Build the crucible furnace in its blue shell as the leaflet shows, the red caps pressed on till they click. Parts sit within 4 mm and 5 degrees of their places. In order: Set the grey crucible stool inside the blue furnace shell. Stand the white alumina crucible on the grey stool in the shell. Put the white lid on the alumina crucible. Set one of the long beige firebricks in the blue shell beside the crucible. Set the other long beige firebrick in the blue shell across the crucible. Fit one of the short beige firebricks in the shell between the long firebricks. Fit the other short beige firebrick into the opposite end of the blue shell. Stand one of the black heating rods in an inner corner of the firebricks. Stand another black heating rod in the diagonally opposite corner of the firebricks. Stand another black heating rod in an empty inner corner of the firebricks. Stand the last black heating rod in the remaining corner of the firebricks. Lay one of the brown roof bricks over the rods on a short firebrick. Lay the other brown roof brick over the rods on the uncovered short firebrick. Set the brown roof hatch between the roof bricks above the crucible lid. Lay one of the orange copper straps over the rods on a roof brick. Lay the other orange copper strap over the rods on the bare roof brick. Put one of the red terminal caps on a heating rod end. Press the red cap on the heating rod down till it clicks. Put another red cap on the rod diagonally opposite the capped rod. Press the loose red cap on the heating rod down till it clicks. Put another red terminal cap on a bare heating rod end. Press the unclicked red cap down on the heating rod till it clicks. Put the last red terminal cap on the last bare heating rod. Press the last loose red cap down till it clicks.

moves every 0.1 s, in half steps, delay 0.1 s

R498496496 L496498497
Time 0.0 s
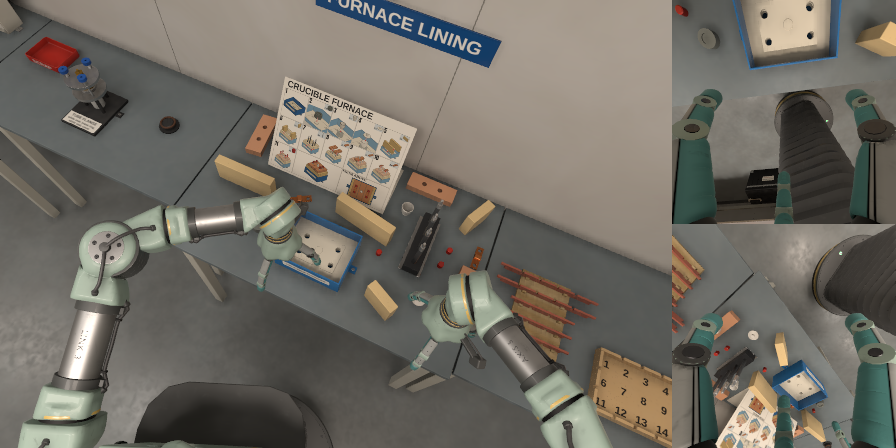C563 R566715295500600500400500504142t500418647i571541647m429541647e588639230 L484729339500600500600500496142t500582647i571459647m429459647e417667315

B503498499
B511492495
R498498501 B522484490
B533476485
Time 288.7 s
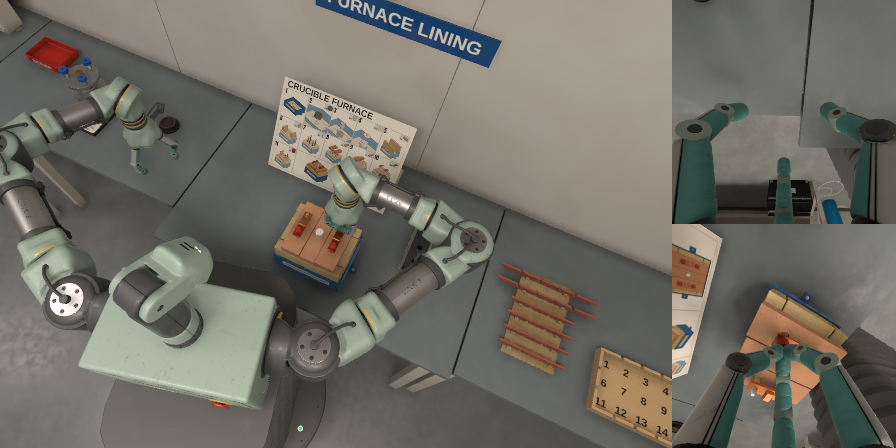C563 R520744369500600501458501409000t500492647i506502646m494502646e580690331 L386752425500600500599500511090t500554647i546473647m454473647e342682371

R505532496
R503522496
R501510497
R501500497
R501492497
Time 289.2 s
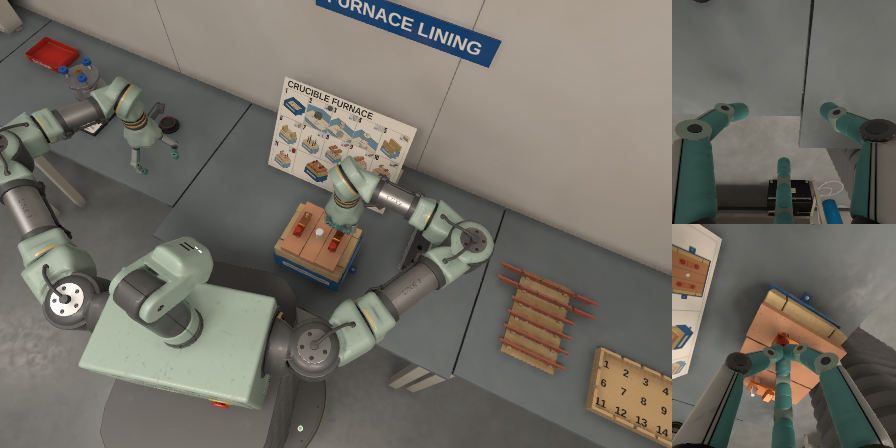C563 R520744369500600501458501409000t500492647i506502646m494502646e580690331 L386752425500600500599500511090t500554647i546473647m454473647e342682371

R501492497i491496495m509496495
Rt500509496i490495494m510495494
Rt500510495i489494493m511494493
Rt500510495i488493493m512493493
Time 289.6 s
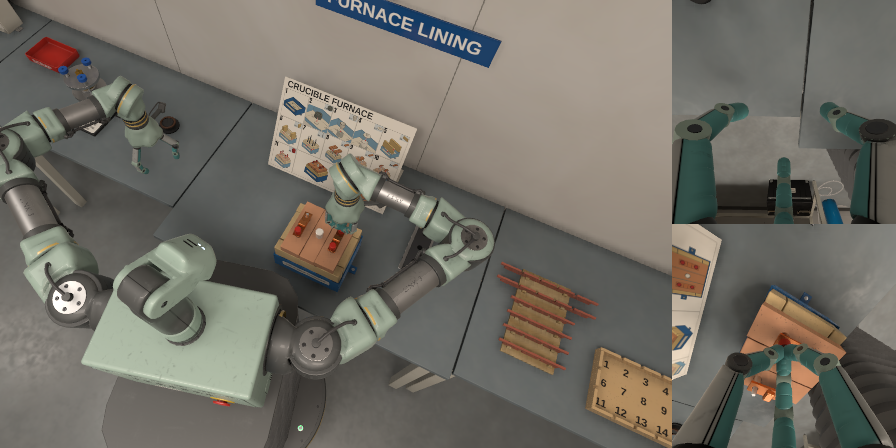C563 R521744369500600500458500409000t500493647i506503647m494503647e580689331 L386752425500600500599500511090t500554647i546473647m454473647e342682371

Rt500511494i487492491m513492491
Rt500512494i486492491m514492491
Rt500509495i488493492m512493492
Rt500500497i498499496m502499496
Rt500489499i508505499m491505499
Rt500486500i512508500m488508500
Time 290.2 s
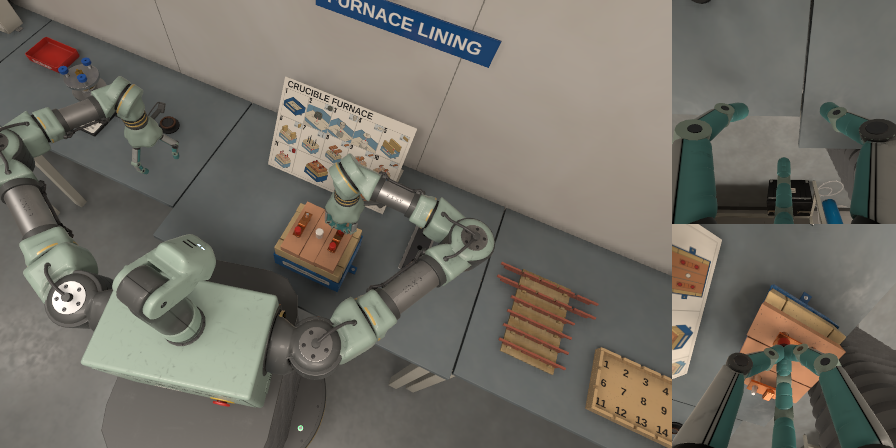C563 R521744369500600500458500409000t500493647i506503647m494503646e580689331 L386752425500600500599500511090t500554647i546473647m454473647e342682371

hold
Ri507504501
hold
Rt500501500m499500500
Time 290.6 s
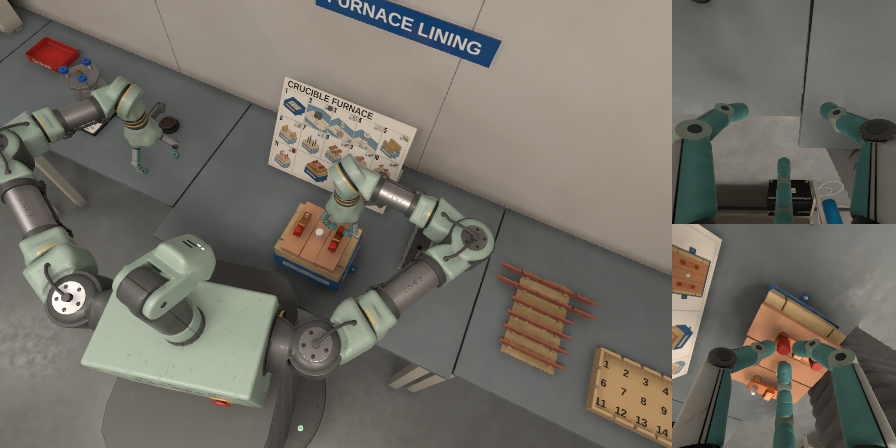C563 R521744369500600500458500409025t500479647i517510646m483511646e580689331 L386752425500600500599500511090t500554647i546473647m454473647e342682371

R499502498t500501500
R499510498
R499518498
R501522497
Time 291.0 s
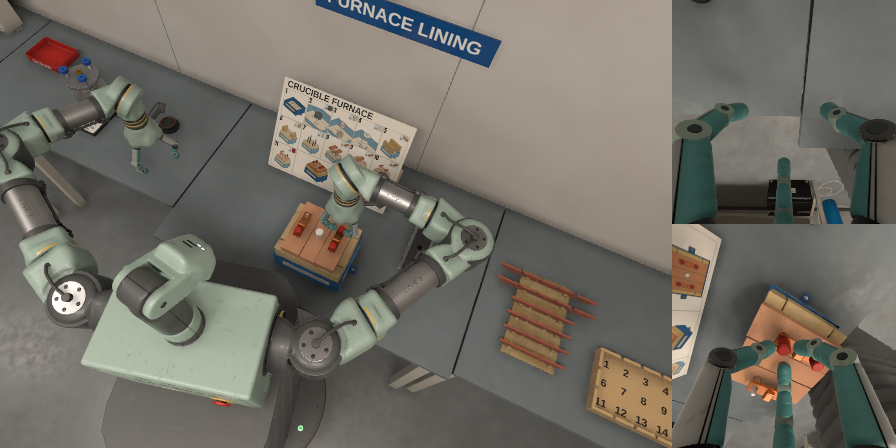C563 R520744369500600500458500409025t500480647i518511647m482511646e580689331 L386752425500600500599500511090t500554647i546473647m454473647e342682371

R501518497
hold
hold
hold
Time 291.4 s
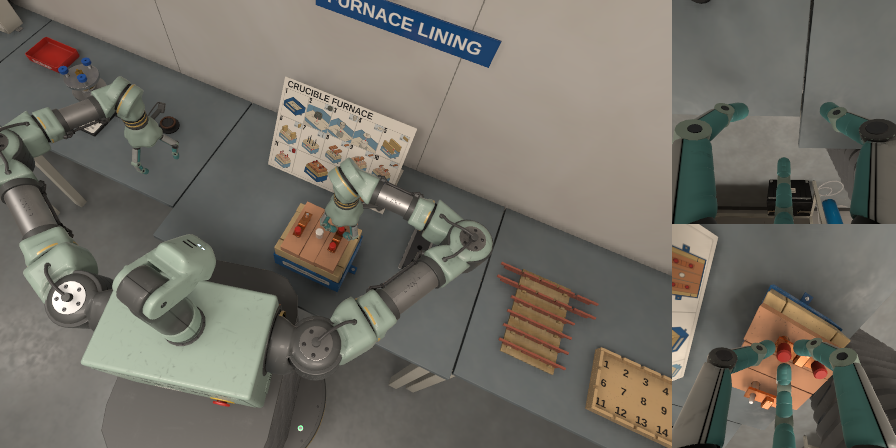C563 R521747369500600500458500409025t500480647i518511647m482511646e580691331 L386752425500600500599500511090t500554647i546473647m454473647e342682371

hold
Rt500505500i496497500m504497500
hold
Rt500505500i496497500
Rt500505500i495498500m504498500
Rt500505500i495498500m504498500
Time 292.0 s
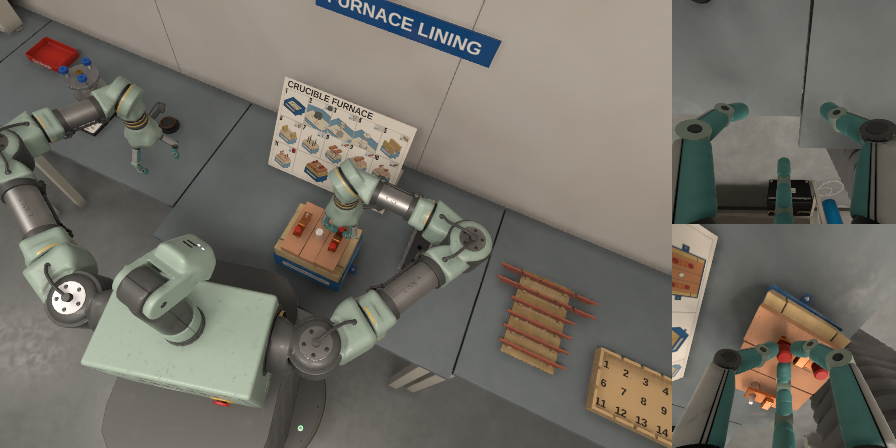C563 R521748369500600500458500409017t500484647i515508647m485508647e580692331 L386752425500600500599500511090t500554647i546473647m454473647e342682371

Rt500503498i495498498m504498498
Rt500511494i486491491m514492491
Rt500518489i477486483m523486483
Rt500520488i475485481m526485481
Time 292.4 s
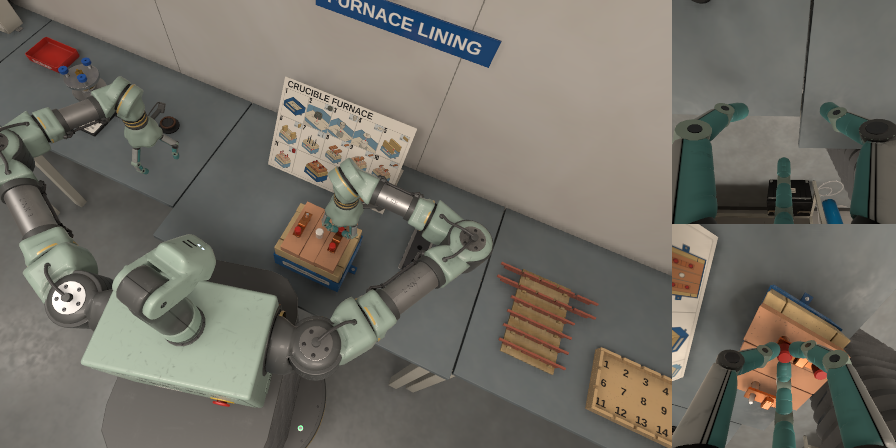C563 R521747369500600500458500409013t500486647i513507647m487508647e580692331 L386752425500600500599500511090t500554647i546473647m454473647e342682371

Rm525486483
R499494498i475487482
R499486498
R499482498
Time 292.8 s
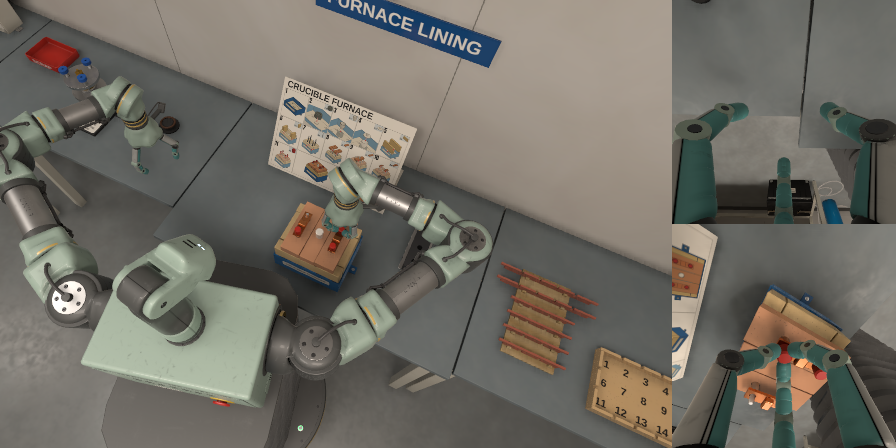C563 R521748369500600500458500409011t500487646i512506646m487507646e580692331 L386752425500600500599500511090t500554647i546473647m454473647e342682371

hold
hold
hold
hold
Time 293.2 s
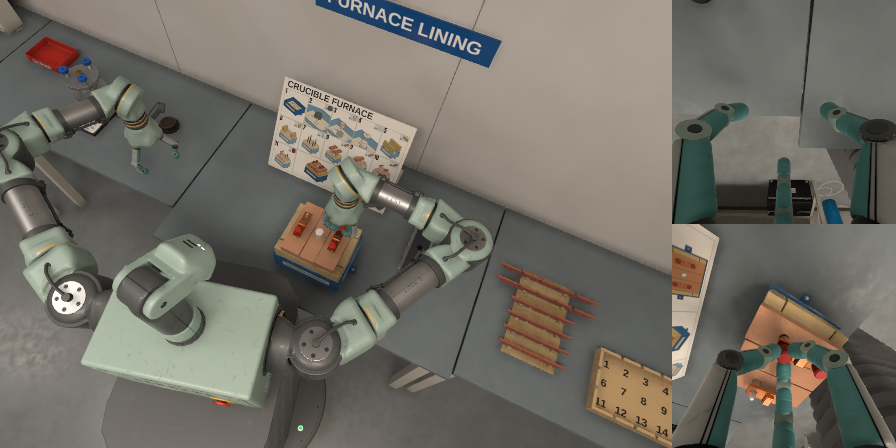C563 R520746369500600500458500409011t500487646i512507646m487507646e580691332 L386752425500600500599500511090t500554647i546473647m454473647e342682371

R501494497
hold
hold
hold
R501506497t500514492i481489487m519490488
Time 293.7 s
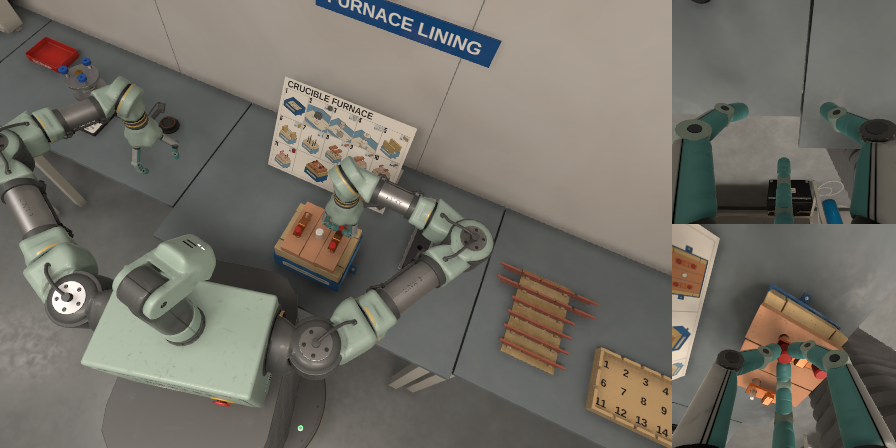C563 R521746369500600500458500409011t500487646i512507646m487507646e580690331 L386752425500600500599500511090t500554647i546473647m454473647e342682371

R502514499t500505498i493496497m507496497
R502516499t500499500i501500500m499500500
R502506499t500498500i501501500m498501500
R504482498t500497499i502502499m497501499
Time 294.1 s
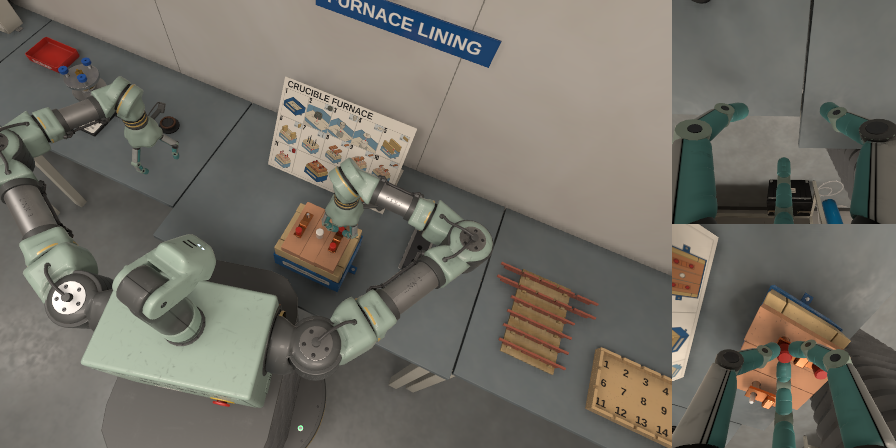C563 R521748369500600500458500409015t500486646i514507647m486508646e580691331 L386752425500600500599500511090t500554647i546473647m454473647e342682371

R511460495500502500500t500496500i503502500m497502500
R543446493500512500500t500493500i506504500m494504500
R579448489500522500500m496503501
R613460486500534500500t500496500
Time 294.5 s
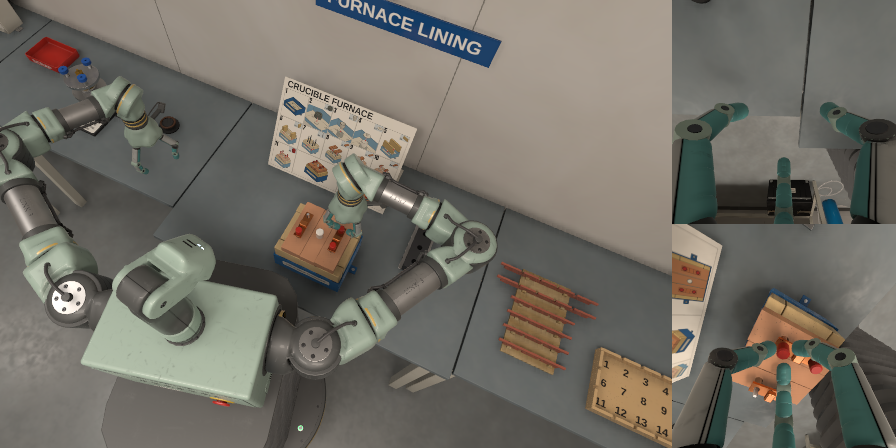C563 R524742369500600500455500411025t500480646i518510646m482510646e581689330 L386752425500600500599500511090t500554647i546473647m454473647e342682371

R630472484500540500500
R636484484500546500500
R632490484500548500500t500499501
R626494484500548500500
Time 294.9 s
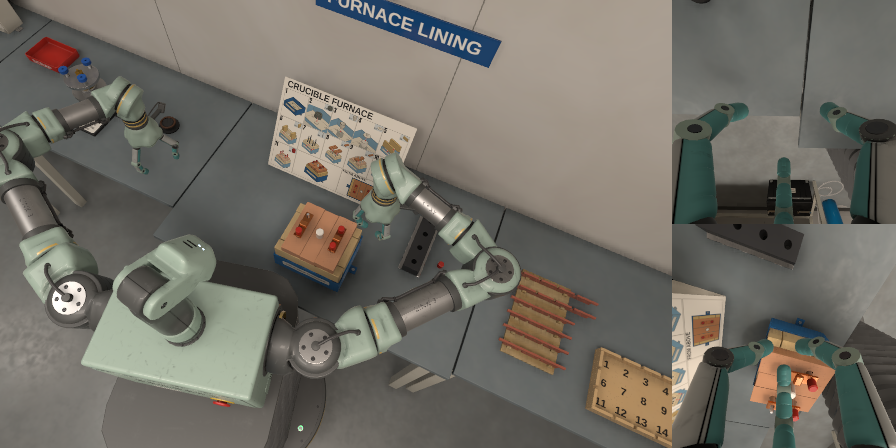C563 R544738367500600500437500423030t500477646i520512646m480512647e589687315 L386752425500600500599500511090t500554647i546473647m454473647e342682371

R621496484499548498500
R617498486499548498500
R615502485499548498500
R613510486502548499500
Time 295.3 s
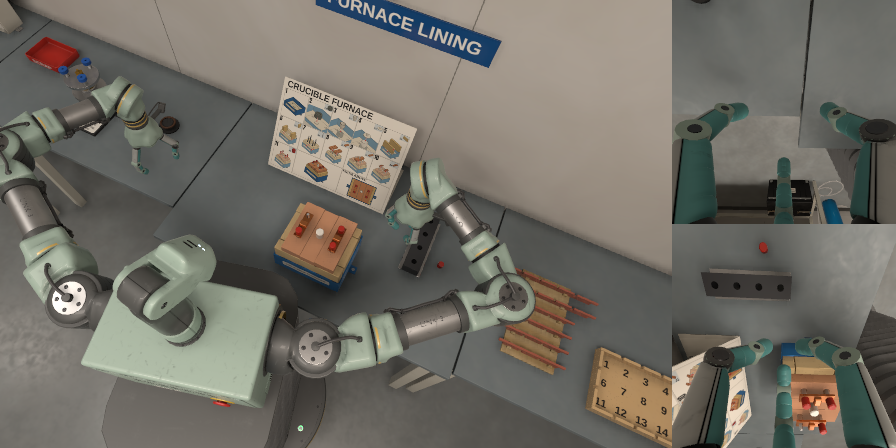C563 R563738365500600500418499442031t500476647i520512646m480512647e593687303 L386752425500600500599500511090t500554647i546473647m454473647e342682371

R609518488502548499500
R607532487502550499500
R600546488499550498500
R592564489499550498500
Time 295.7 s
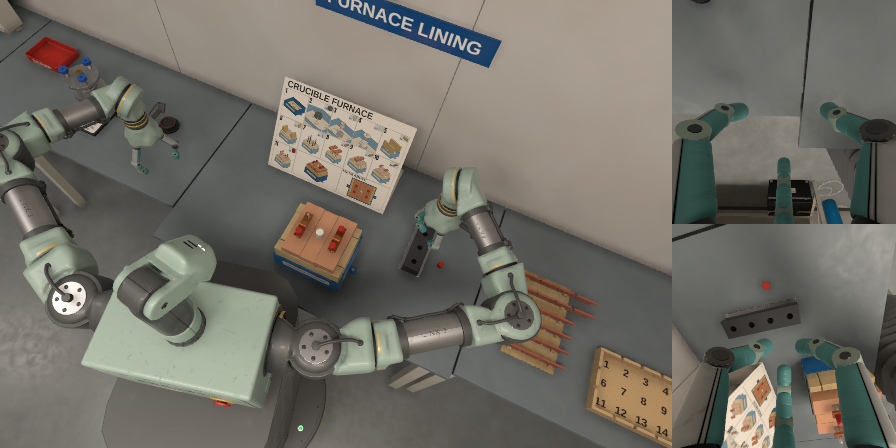C563 R581741363499600500406499466031t500476647i520512646m480512647e595689294 L386752425500600500599500511090t500554647i546473647m454473647e342682371

R583580489499548498500
R569598491499548498500
R557612490500546500500
R541620494502544499500
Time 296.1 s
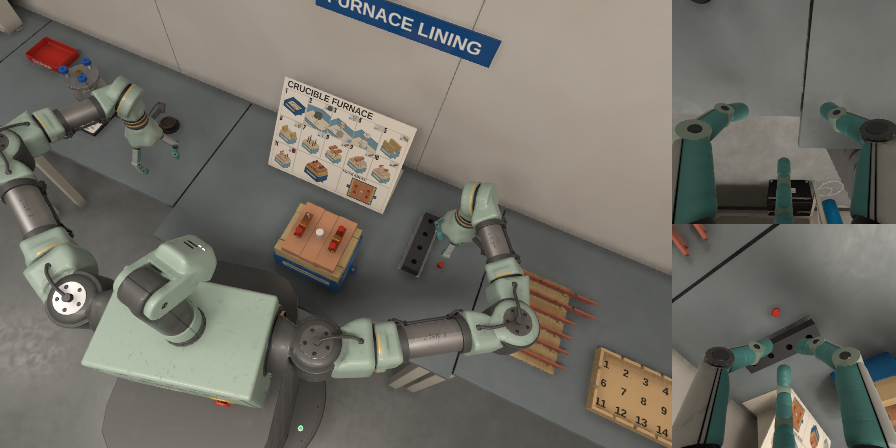C563 R594755362500600499400500492031t500476647i520512646m480512647e595693291 L386752425500600500599500511090t500554647i546473647m454473647e342682371

R526620494502540499500
R513602496502532499500
R505578497502522499500e496524520
R501546497
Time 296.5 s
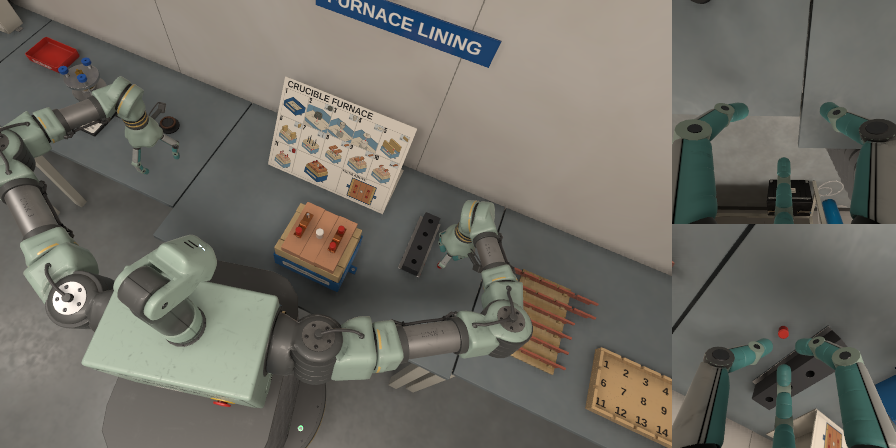C563 R599773361499600500401500514031t500476647i520512646m480512647e595699292 L387752425500600500599500511090t500554647i546473647m454473647e342682371

hold
R499504498500502500500
hold
hold
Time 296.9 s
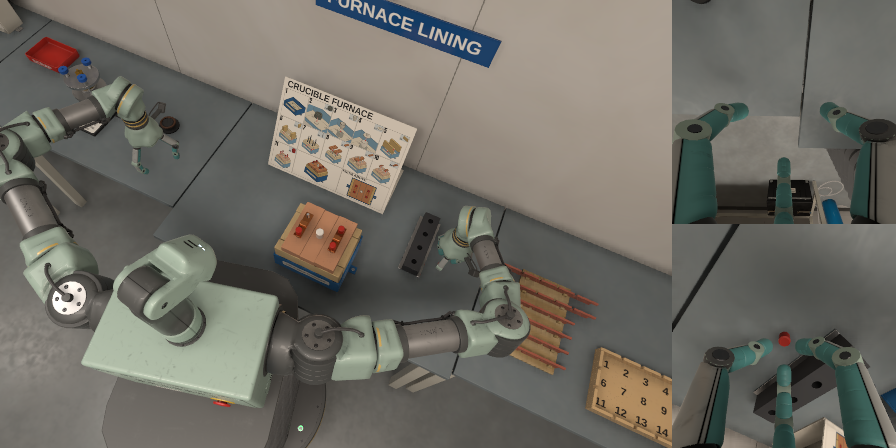C563 R599778361500600500401500517031t500476647i520512646m480512647e595700292 L387752425500600500599500511090t500554647i546473647m454473647e342682371

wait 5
R497496499
R496496500
hold
hold
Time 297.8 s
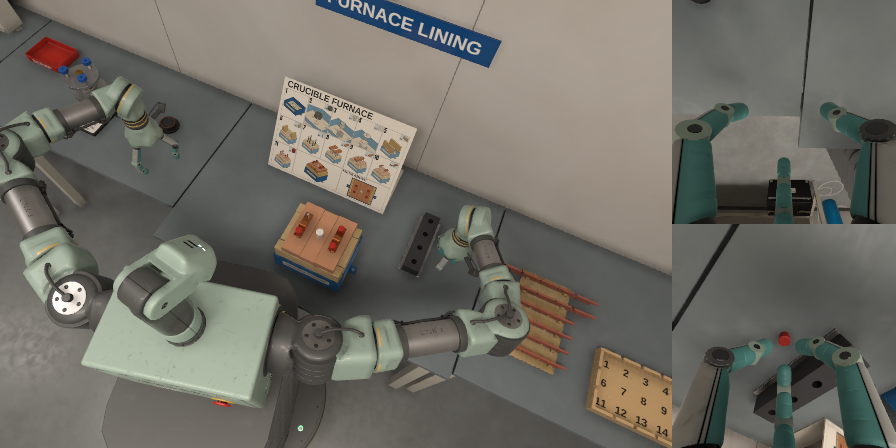C563 R599778361499600500401500517031t500476647i520512646m480512647e595700293 L386752425500600500599500511090t500554647i546473647m454473647e342682371

hold
hold
R497510499
R497524499501500497500
R496540500
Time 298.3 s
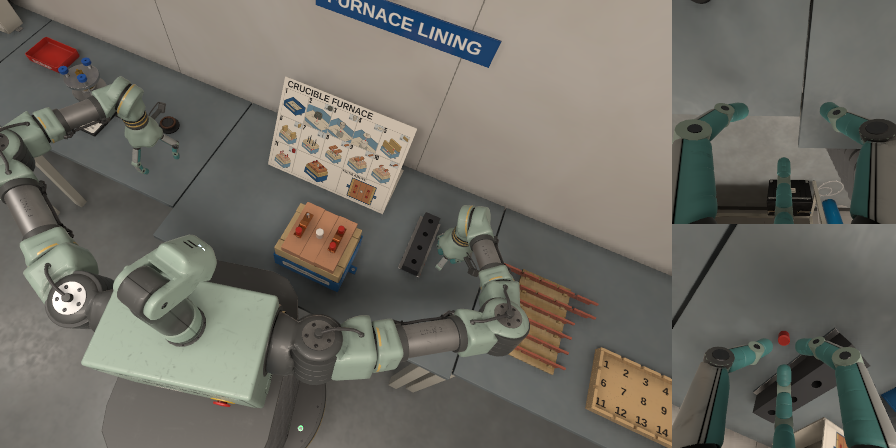C563 R599779361500600500401500517031t500476647i520512646m480512647e595701293 L386752425500600500599500511090t500554647i546473647m454473647e342682371

R497544499
R497540499
R497532499
hold
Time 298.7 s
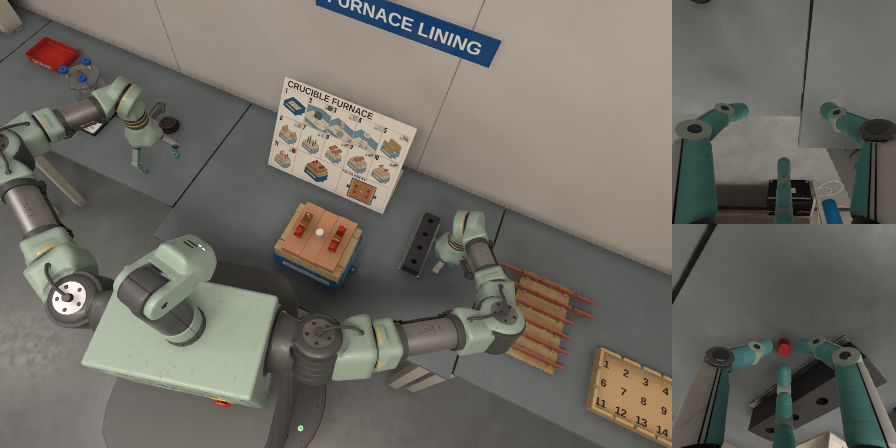C563 R599786361500600500401500517031t500476647i520512646m480512647e594703294 L387752425500600500599500511090t500554647i546473647m454473647e342682371

R498508496
hold
R499498498
hold
hold
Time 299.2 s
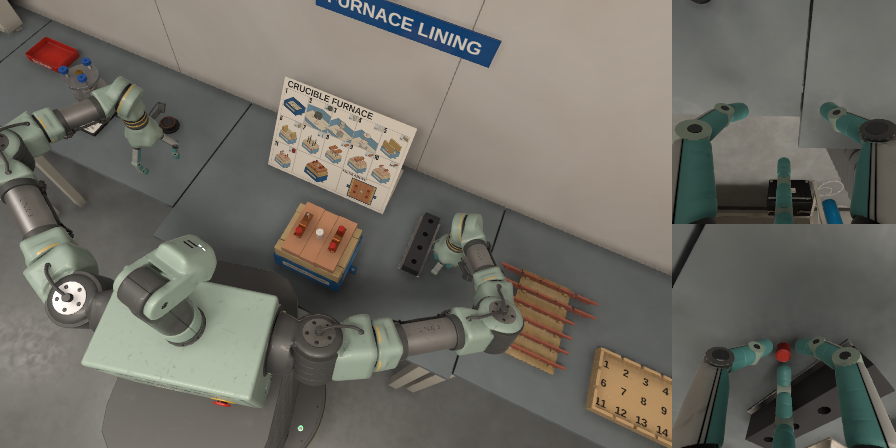C563 R599788361501600500401501517031t500476647i520512646m480512647e594704295 L386752425500600500599500511090t500554647i546473647m454473647e342682371

Rt500506500i496498500m505497500
hold
Rt500506500i496498500
Rt500506500i496498500m505497500
Rt500506500i496498500m505497500
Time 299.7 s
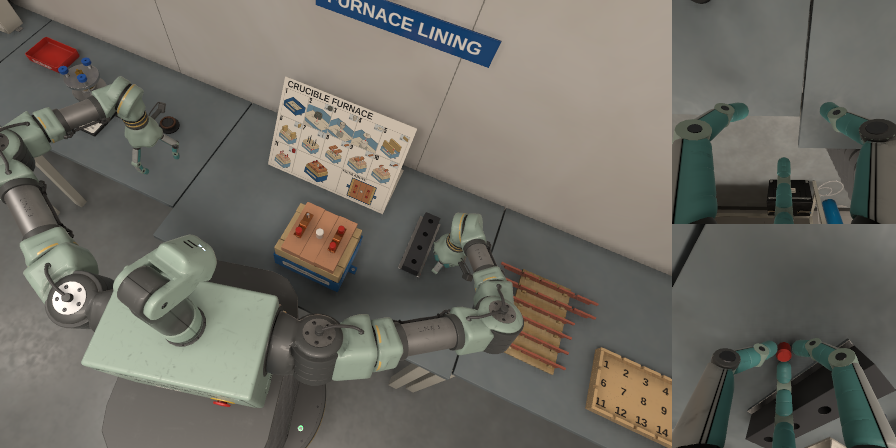C563 R599788361501600500401501517020t500483647i517510647m485509647e594704295 L386752425500600500599500511090t500554647i546473647m454473647e342682371

Rt500506500i496497500m505497500
Rt500502499i499499499m502499499
Rt500509495i489494494m511494493
Rt500516490i480488487m521488486
